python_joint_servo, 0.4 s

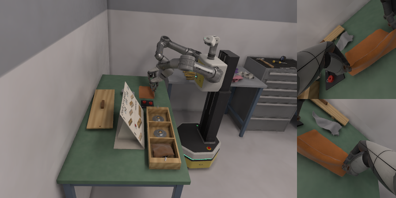R joints 95 58 -87 118 -118 73 -91, 561 -111 82, 0 0 -100, 100 -2 0, 0, tips 18 44 132, 18 58 133, 7 48 68, -11 46 60. L joints 108 54 -102 116 -115 60 -89, 563 86 81, 0 0 -100, -100 10 0, 0, tips 17 -41 136, 18 -57 136, 7 -48 68, -11 -47 60. Torso joints 609. Base. Camera 814 1566 866, -12 -85 -51, -99 10 7
right.servo_j([1.664, 1.004, -1.514, 2.063, -2.058, 1.276, -1.583])
right.gripper.move(0.000)
right.move_thumb(0.018, 0.044, 0.132)
right.move_index(0.018, 0.058, 0.133)
right.move_middle(0.007, 0.048, 0.068)
right.move_ring(-0.011, 0.046, 0.060)
left.servo_j([1.886, 0.935, -1.784, 2.033, -2.014, 1.040, -1.555])
left.gripper.move(0.000)
left.move_thumb(0.017, -0.041, 0.136)
left.move_index(0.018, -0.057, 0.136)
left.move_middle(0.007, -0.048, 0.068)
left.move_ring(-0.011, -0.047, 0.060)
torso.move(0.609)
base.move(0.000, 0.000, 0.000)

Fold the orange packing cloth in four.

right.servo_j([1.652, 0.990, -1.519, 1.996, -2.067, 1.253, -1.617])
right.move_thumb(0.020, 0.066, 0.122)
right.move_index(0.022, 0.038, 0.124)
right.move_middle(0.007, 0.048, 0.069)
left.servo_j([1.881, 0.917, -1.805, 1.949, -1.993, 0.996, -1.610])
left.gripper.move(0.001)
left.move_thumb(0.021, -0.074, 0.121)
left.move_index(0.024, -0.025, 0.121)
